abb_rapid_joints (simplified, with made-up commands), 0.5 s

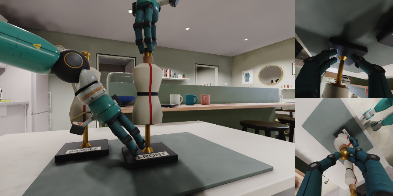R joints 158 62 -106 84 -51 95 88, 509 -145 301, -1 2 -100, -79 61 2, 15, tips 0 -17 145, 12 16 146, -12 16 146. L joints 119 44 -91 96 -72 41 83, 504 -101 47, 1 -58 -82, 97 20 -13, 32, tips 0 25 145, 12 -24 146, -12 -24 147. Torso joints 374. Base. Head -19 0. Camera 179 -29 169, 95 -33 0, -33 -95 0
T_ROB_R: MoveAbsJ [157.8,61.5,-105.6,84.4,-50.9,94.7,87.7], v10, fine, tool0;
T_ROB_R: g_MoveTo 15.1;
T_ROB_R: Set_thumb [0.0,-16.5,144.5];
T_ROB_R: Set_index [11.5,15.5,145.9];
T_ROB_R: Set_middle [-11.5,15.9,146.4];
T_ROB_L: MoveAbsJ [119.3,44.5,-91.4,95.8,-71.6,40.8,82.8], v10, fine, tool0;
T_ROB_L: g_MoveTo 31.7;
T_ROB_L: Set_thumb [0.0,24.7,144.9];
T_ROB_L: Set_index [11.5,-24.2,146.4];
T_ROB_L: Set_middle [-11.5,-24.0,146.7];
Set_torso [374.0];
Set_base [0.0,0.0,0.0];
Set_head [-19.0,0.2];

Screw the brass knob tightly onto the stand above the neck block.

T_ROB_R: MoveAbsJ [159.1,61.1,-107.9,84.4,-49.8,93.8,116.8], v20, fine, tool0;
T_ROB_R: g_MoveTo 0.5;
T_ROB_R: Set_thumb [0.0,12.8,127.5];
T_ROB_R: Set_index [11.5,-8.8,134.7];
T_ROB_R: Set_middle [-11.5,-8.8,134.5];
T_ROB_L: MoveAbsJ [119.0,44.4,-91.5,95.4,-71.4,41.0,82.5], v10, fine, tool0;
T_ROB_L: g_MoveTo 36.7;
T_ROB_L: Set_thumb [0.0,29.7,146.2];
T_ROB_L: Set_index [11.5,-23.8,146.8];
T_ROB_L: Set_middle [-11.5,-24.4,146.8];
Set_base [-0.2,0.2,0.0];
